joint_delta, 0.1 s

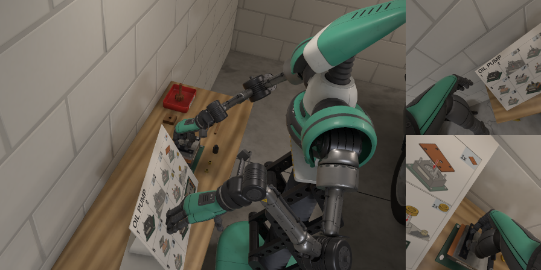R joints 37 24 -58 110 8 -95 69, 454 -41 107, 1 -1 -100, 98 -19 1, 6, tips 15 33 124, 15 63 125, 7 45 63, -10 43 56, -22 42 51. L joints 2 57 41 118 66 -101 4, 373 466 342, 0 0 -100, -100 0 0, 96, tips 15 12 123, 21 -106 124, 4 -106 125, -13 -107 122, -28 -104 102. Torso joints 370. Base. Camera 390 1023 1132, 0 -74 -67, -99 -9 11

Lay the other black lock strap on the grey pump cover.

R498500496498492505503494t501513496i502487496m500500500r500500500l500500500
